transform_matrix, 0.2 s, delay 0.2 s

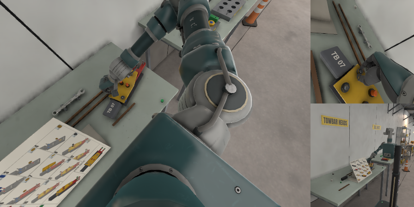R 463 -104 64, 0 -1 -100, 77 63 -1, 8, tips 15 31 124, 15 63 126, 6 44 74, -10 40 66, -22 39 59. Base. Head -49 69. Camera 90 -47 637, 23 -27 -93, -76 -65 0
matrix: -0.634 0.773 -0.002 0.463 0.773 0.634 -0.008 -0.104 -0.005 -0.006 -1.000 0.064; gripper: 0.008; thumb: 0.015 0.031 0.124; index: 0.015 0.063 0.126; middle: 0.006 0.044 0.074; ring: -0.010 0.040 0.066; little: -0.022 0.039 0.059
base: 0.000 0.000 0.000
head: -0.859 1.200

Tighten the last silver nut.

matrix: 0.030 1.000 -0.008 0.462 1.000 -0.030 -0.008 -0.104 -0.008 -0.007 -1.000 0.065; gripper: 0.000; thumb: 0.016 0.042 0.122; index: 0.017 0.049 0.122; middle: 0.006 0.044 0.071; ring: -0.010 0.040 0.064; little: -0.021 0.039 0.057
head: -0.858 1.200
